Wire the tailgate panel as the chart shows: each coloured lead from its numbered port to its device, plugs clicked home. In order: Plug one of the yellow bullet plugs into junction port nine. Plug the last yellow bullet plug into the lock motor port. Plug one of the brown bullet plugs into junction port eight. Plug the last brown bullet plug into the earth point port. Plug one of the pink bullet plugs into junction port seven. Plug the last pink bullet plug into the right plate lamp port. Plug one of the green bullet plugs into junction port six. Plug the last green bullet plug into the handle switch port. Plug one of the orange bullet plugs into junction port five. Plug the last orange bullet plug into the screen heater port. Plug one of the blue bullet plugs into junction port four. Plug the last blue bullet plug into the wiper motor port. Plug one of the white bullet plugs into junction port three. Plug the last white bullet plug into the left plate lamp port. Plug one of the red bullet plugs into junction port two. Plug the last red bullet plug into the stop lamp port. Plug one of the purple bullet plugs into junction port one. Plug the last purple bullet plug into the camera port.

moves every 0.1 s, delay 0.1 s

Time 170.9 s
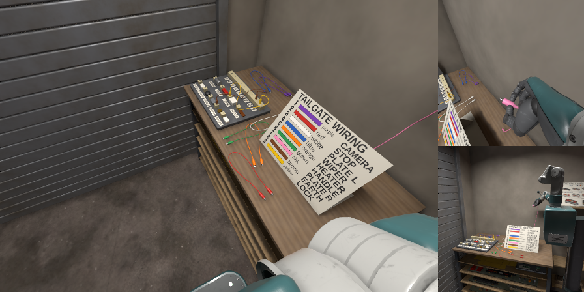C552 R656562361460586531561500579002t519534606i519557608m506546563r490543555l478542550e621567271 E475552

hold
hold
hold
hold
hold
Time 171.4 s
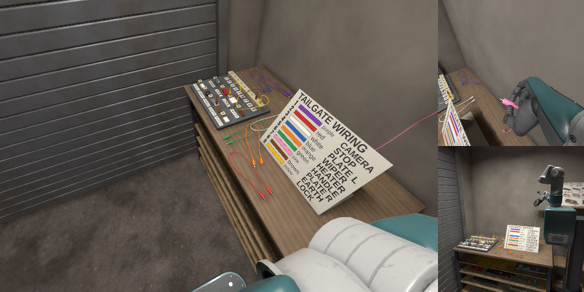C552 R656562361460586531561500579002t519534606i519557608m506546563r490543555l478542550e621567271 E475552

hold
hold
hold
hold
hold
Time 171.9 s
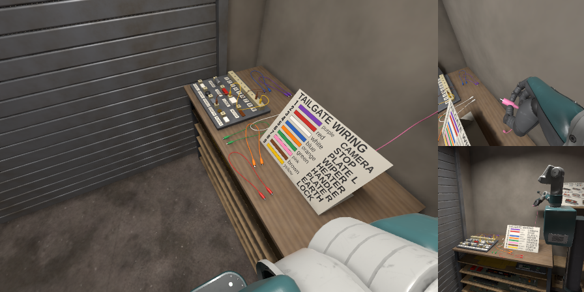C552 R656562361460586531561500579002t519534606i519557608m506546563r490543555l478542550e621567271 E475552

hold
Re498501506
Re496505510
R499499499e495506512
Re495505512
Re495504512
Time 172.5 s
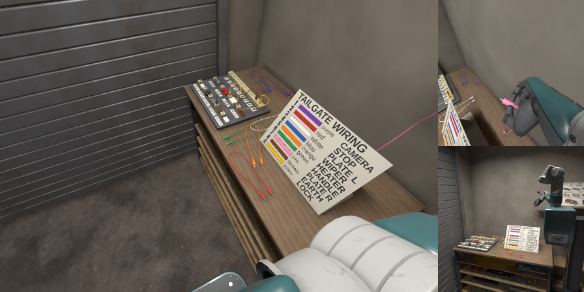C552 R656562361460586531561500579002t519534606i519557608m506546563r490543555l478542550e619570275 E475552

Re495504512
Re495503512
R499499498e494504512
Re495502512
Re495502512
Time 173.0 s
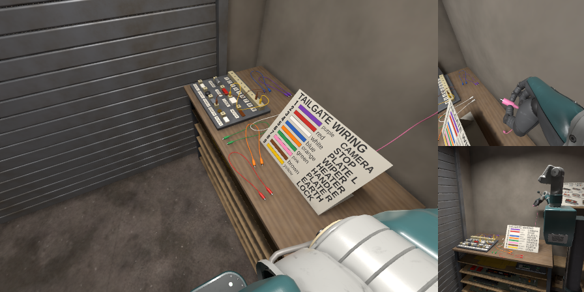C552 R656562361460586531561500579002t519534606i519557608m506546563r490543555l478542550e617573280 E475552

hold
hold
hold
R499496496499500498500
R498492494498500497500
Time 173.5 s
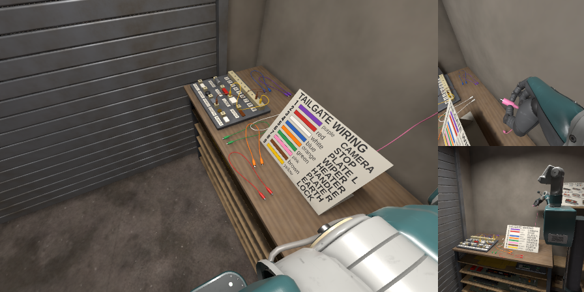C552 R656562361460586530561500580002t519534606i519557608m506546563r490543555l478542550e616573282 E475552

R497487492497499495500
R497484490495499493500
R497479487494499491500
R496475485492499489500
R495475484492499489500
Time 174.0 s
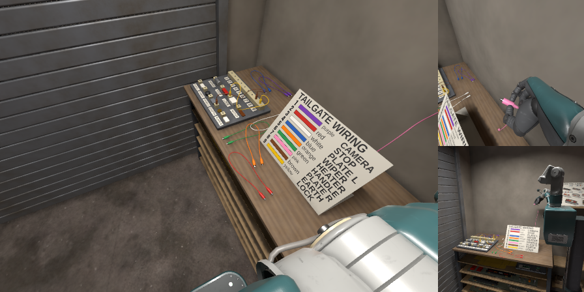C552 R656554356470593523560500580002t519534606i519557608m506546563r490543555l478542550e617567283 E475552

R496478486493499490500
R497483489495499492500
R498487491496499495500
R498493495497499497500
hold
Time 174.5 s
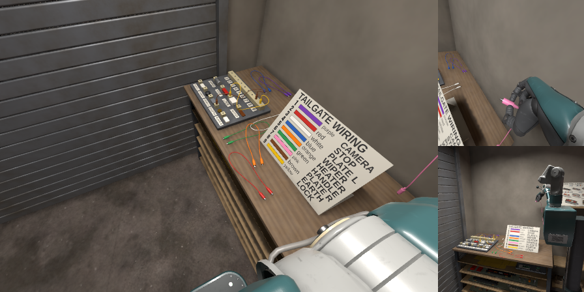C552 R655545350483598513558500581002t519534606i519557608m506546563r490543555l478542550e617561285 E475552

hold
hold
hold
hold
hold
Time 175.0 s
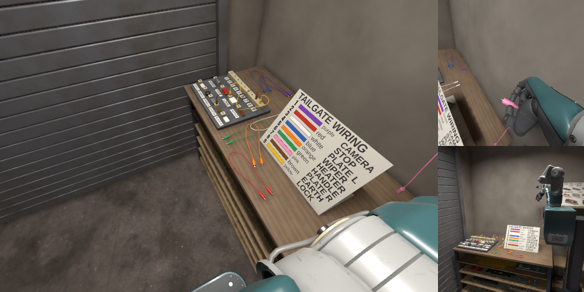C552 R655545350484598512558500582002t519534606i519557608m506546563r490543555l478542550e617561285 E475552

B503500500
B507500500
B513500500
B519501500
B525501500
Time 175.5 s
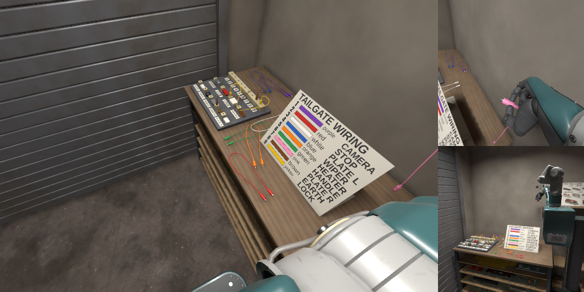C552 R655545350483598512558500582002t519534606i519557608m506546563r490543555l478542550e616561286 E475552

R497499501 B530501501
B534501501
B538501500
B543502500
B547502500
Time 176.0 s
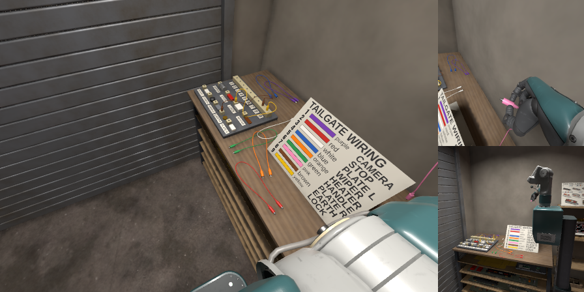C552 R655545350484598512558500582002t519534606i519557608m506546563r490543555l478542550e616561287 E475552

B551502501
B553501500
B556502500
B559502500
B562502501
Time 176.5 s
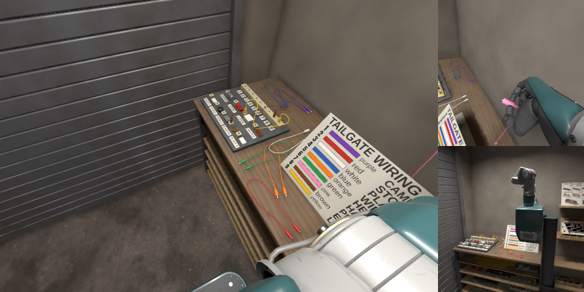C552 R655545350483598512558500582002t519534606i519557608m506546563r490543555l478542550e615561288 E475552

B563502501
Rt501505499i501491494 B564502501
B564502500
B564502500
B564502500
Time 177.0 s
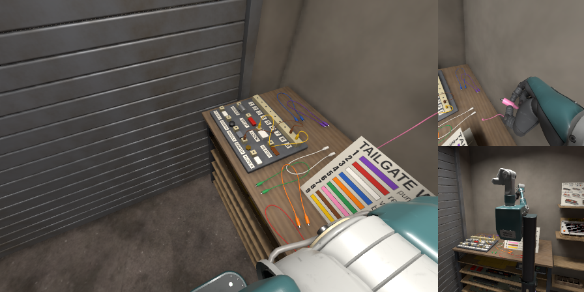C552 R655545350484598512558500582002t519534606i519556607m506546563r490543555l478542550e616561287 E475552

B563502501
B562502501
B560503501
B558502500
B556502500
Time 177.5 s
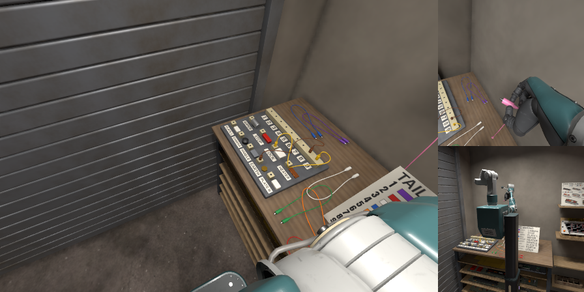C552 R655545350484598512558500582002t519534607i519556607m506546563r490543555l478542550e616561287 E475552

B553501500
B549502500
B544501500
B540501500
B536501500
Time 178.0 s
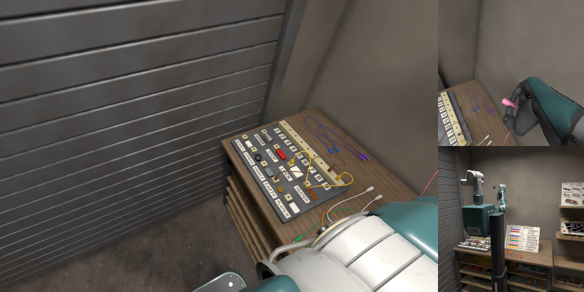C552 R655545350484598512558500582002t519534607i519556607m506546563r490543555l478542550e616561286 E475552

B532502500
B526501500
B521501501
B516500501
B511500500
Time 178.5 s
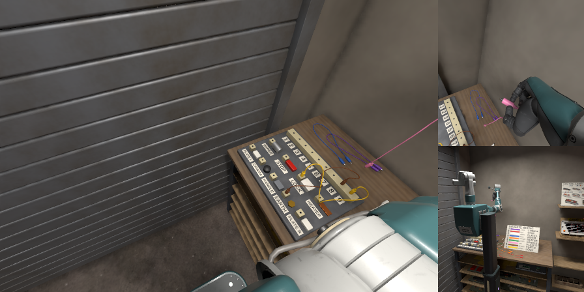C552 R655545350484598512558500582002t519534607i519556607m506546563r490543555l478542550e617561285 E475552

Rt500507497i501492495
hold
R499499497
hold
hold
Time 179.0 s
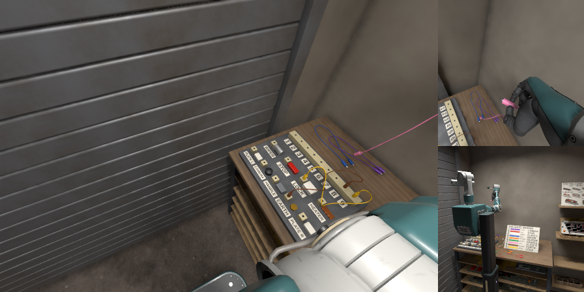C552 R655545350484598512558500582002t518534606i519556607m506546563r490543555l478542550e617561285 E475552

hold
hold
hold
hold
hold
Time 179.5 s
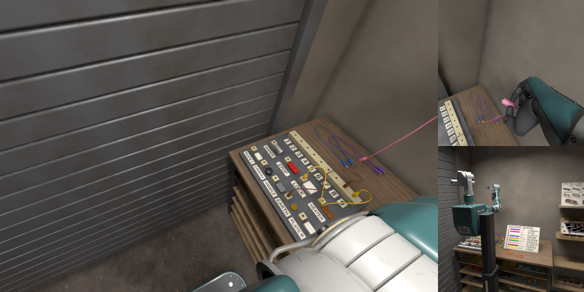C552 R655545350484598512558500582002t518534606i519556607m506546563r490543555l478542550e617561285 E475552

hold
hold
hold
hold
hold
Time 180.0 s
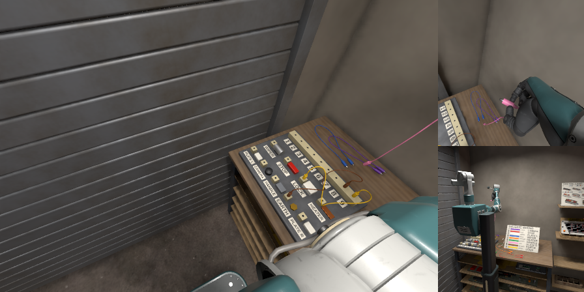C552 R655545350484598512558500582002t518534606i519556607m506546563r490543555l478542550e617561285 E475552

hold
hold
hold
hold
hold
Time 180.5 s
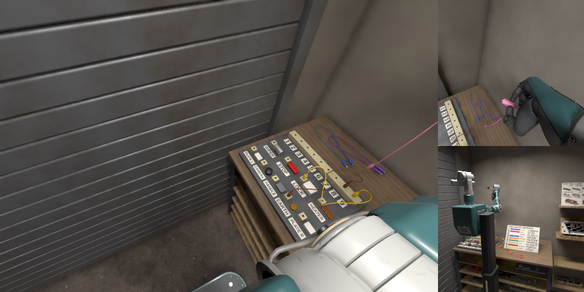C552 R655545350484598512558500582002t518534606i519556607m506546563r490543555l478542550e617561285 E475552

hold
Ri501493496
hold
hold
hold
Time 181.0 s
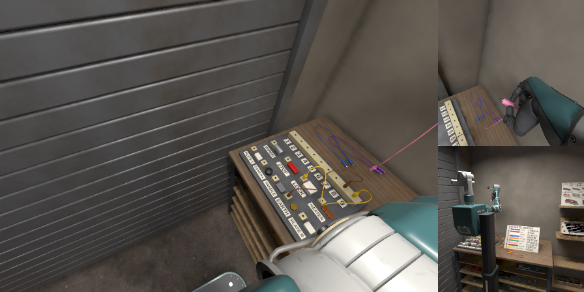C552 R655545350484598512558500582002t518534606i519556607m506546563r490543555l478542550e617561285 E475552

hold
hold
hold
hold
hold
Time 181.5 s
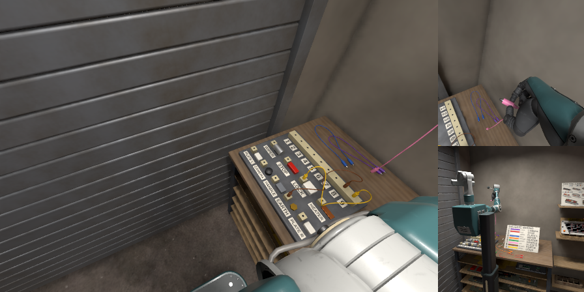C552 R655545350484598512558500582002t518534606i519556607m506546563r490543555l478542550e617561285 E475552

hold
hold
hold
hold
hold
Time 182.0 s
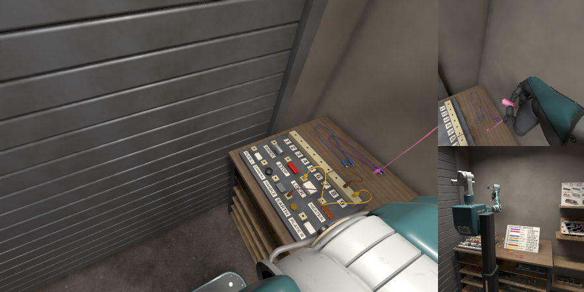C552 R655545350484598512558500582002t518534606i519556607m506546563r490543555l478542550e617561285 E475552

hold
hold
hold
hold
hold
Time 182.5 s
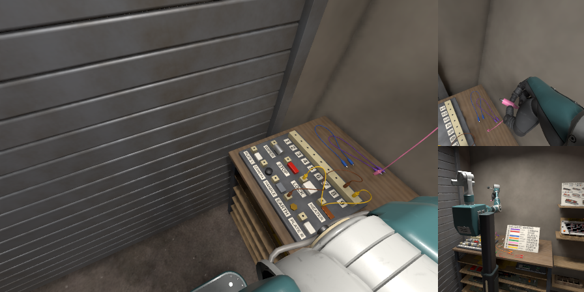C552 R655545350484598512558500582002t518534606i519556607m506546563r490543555l478542550e617561285 E475552

hold
hold
hold
hold
hold
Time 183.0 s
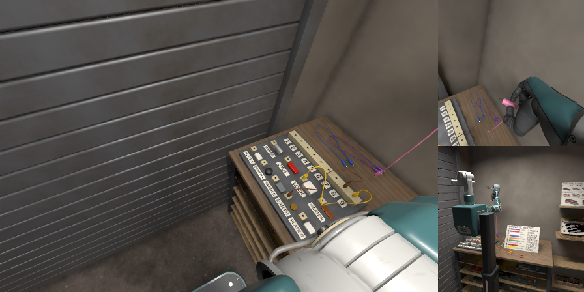C552 R655545350484598512558500582002t518534606i519556607m506546563r490543555l478542550e617561285 E475552

hold
hold
hold
hold
hold
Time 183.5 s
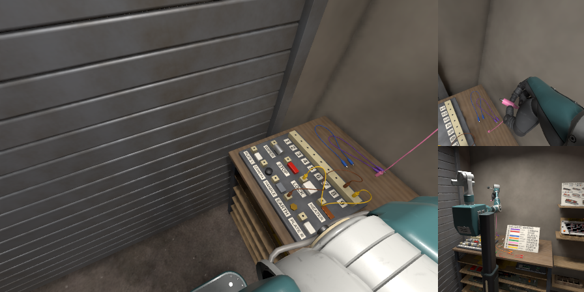C552 R655545350484598512558500582002t518534606i519556607m506546563r490543555l478542550e617561285 E475552

hold
hold
hold
hold
hold
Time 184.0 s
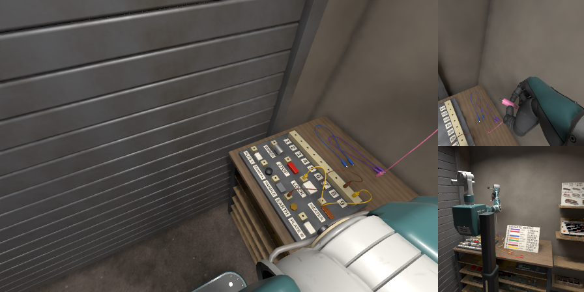C552 R655545350484598512558500582002t518534606i519556607m506546563r490543555l478542550e617561285 E475552

hold
R499500498
R500500498
R501501498
R502502499
R503504498
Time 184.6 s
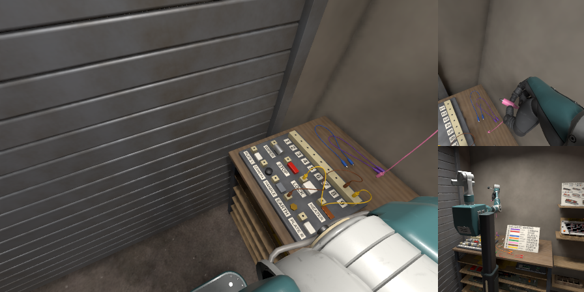C552 R656546350484598512558500582002t518534606i519556607m506546563r490543555l478542550e617562284 E475552

R504506497500500499500
R503507495497500496500
R502509494494500492500
R499512491491500486500t501507496i501494497
R497515488488501482500
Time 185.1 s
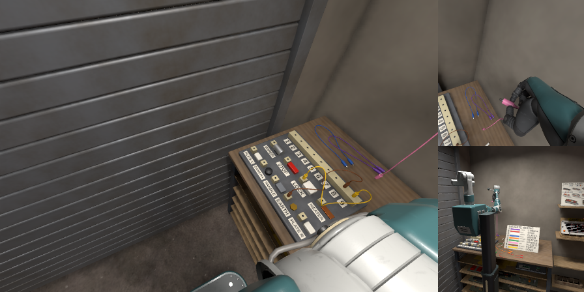C552 R658550347494600504558500582002t518534606i519556607m506546563r490543555l478542550e617565283 E475552

R494518485485501478500t501508496i501493496
R491522482482500476500t501509496i502491495
R489527480481500475500t501511495i502489494
R488532480482501475500t502513493i503488492e502525473
R487537481482501475500t502514492i503486491e502524468
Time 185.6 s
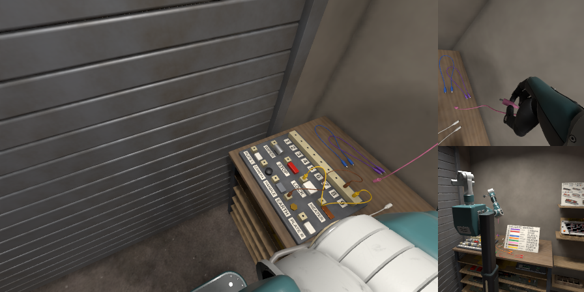C552 R656563337535590475558500581001t518535606i518556608m506546563r490543555l478542550e618577274 E475552

R485541482482500476500t502516491i503485490e501522466
R482545484483500477500e500518466
R480548487484500478500t502517491i503483490e500512468
R478551489486500481500e500508473
R476554490489500485500e500505480
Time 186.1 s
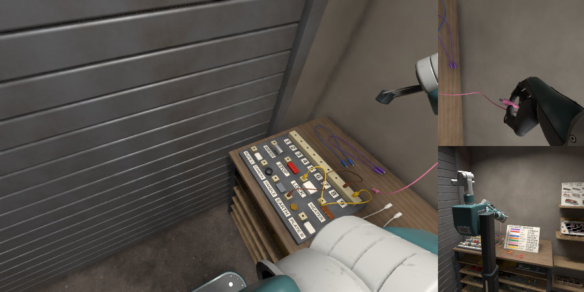C552 R649585329567558453558500581001t518535606i519556608m506546563r490543555l478542550e618586258 E475552

R475556490493501491500e499506485
R475556492496501496500e497508491
R476557500e496509501
R477560510499500499500e495509513
R478562520e494510525
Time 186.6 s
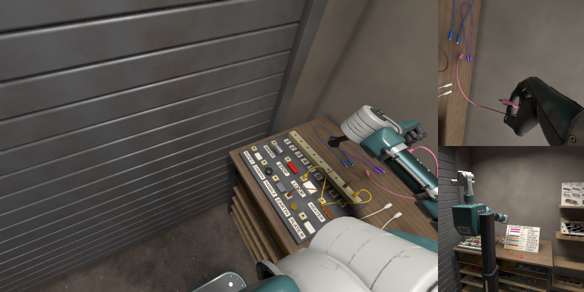C552 R637614328572547449558500581001t518535606i519556608m506546563r490543555l478542550e617589256 E475552

R479563525
R480560525500500500500
R482555523499500500500
R485548518
R489542512
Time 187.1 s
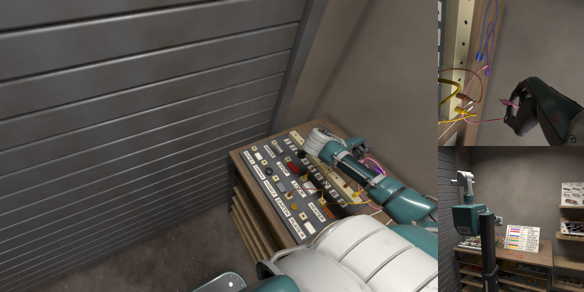C552 R628643339572545447559500581001t518535606i519556608m506546563r490543555l478542550e609599271 E475552

R494533506
R497524502
R499515499
R499508498t502513493i502487491
R500503498t502508496i501491494m500500499
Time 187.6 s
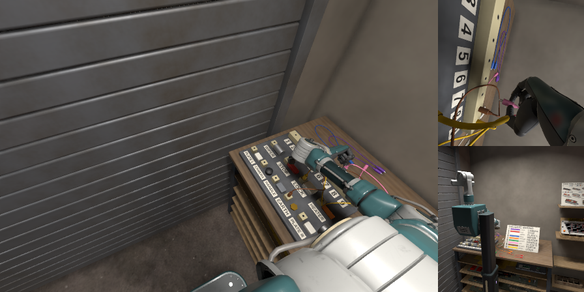C552 R626655342572545448558500581001t518535606i519556608m506546563r490543555l478542550e604605273 E475552

Rt502507497i501492495
hold
R499499499t501508497
hold
hold
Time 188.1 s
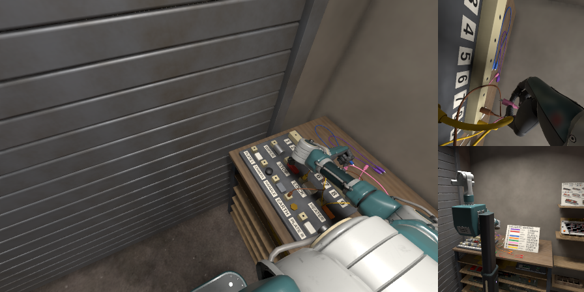C552 R626655342572546448558500581002t519534606i519556608m506546562r490543555l478542550e604605273 E475552

R500499499
hold
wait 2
R500505498499500498500
R500511498498500496500
R499516497497500494500
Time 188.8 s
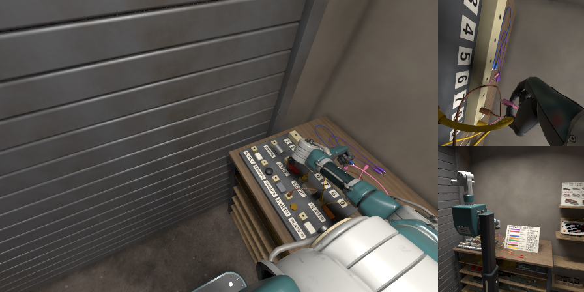C552 R627657341573544448558500581002t518534606i519556608m506546562r490543555l478542550e603606274 E475552

R499517497497500494500
R499514498498500496500
R500511499
R500509498t500509496i501491495m500500501
R500508498
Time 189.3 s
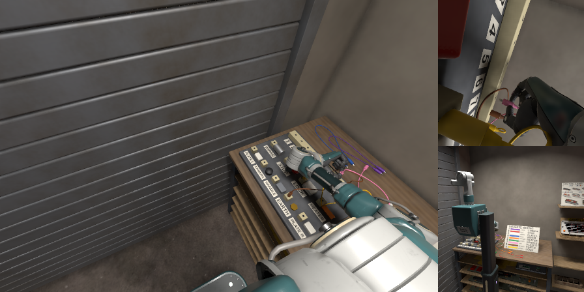C552 R627664341576537446558500581002t518534606i519556608m506546562r490543555l478542550e598610275 E475552

R499507499
R499506499
Rt501510496i502490495
R500503497t502511495i502489494
Rt503513493i503487492
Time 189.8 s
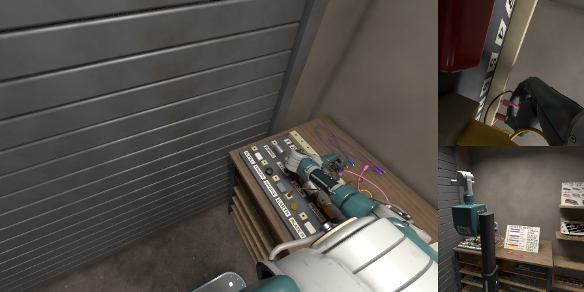C552 R627666341576537446558499581001t516535606i518556608m506546563r490543555l478542550e598611276 E475552

Rt503515492i503485491
Rt503516491i503484489
Rt503518490i504483488
R500503497501500499500
R499504497502500499500i503482488
